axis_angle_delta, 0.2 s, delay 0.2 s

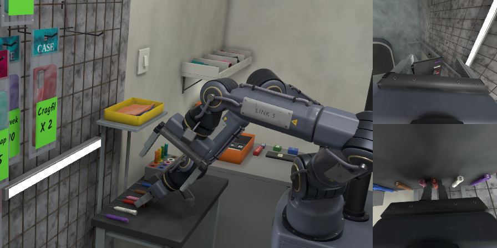R 592 104 17, 71 5 -71, -7 100 0, 14. L 372 432 290, 50 -2 -87, 86 7 50, 110. Base. Camera -66 1416 713, 36 -89 -28, -91 -40 10

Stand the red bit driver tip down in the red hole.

right position: -0.4 0.0 1.5; rotation: 0.70 -0.71 0.07 0.1; gripper: 1.2
left position: 0.0 0.0 0.0; rotation: 0.83 -0.47 0.29 0.1
base: 0.0 0.0 0.0
